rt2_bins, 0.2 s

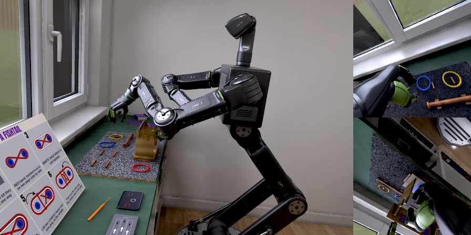R 396 -70 116, 100 -6 0, 0 1 -100, 11, tips 17 28 106, 18 66 108, 6 43 74, -10 40 66, -21 39 60. L 573 -44 154, -1 -23 -97, -97 -22 6, 23, tips 15 -28 124, 24 -66 125, 7 -67 125, -10 -40 66, -21 -39 60. Base. Camera 285 1239 515, 1 -97 -24, -99 -3 10

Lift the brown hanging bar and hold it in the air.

0 128 128 128 128 128 128 226 128 128 128 128 128 128 128 128 128 128 128 128 128 128 128 119 102 102 144 142 107 193 128 128 128 128 128 128 128 128 128 128 128 128 128 128 128 128 128 128
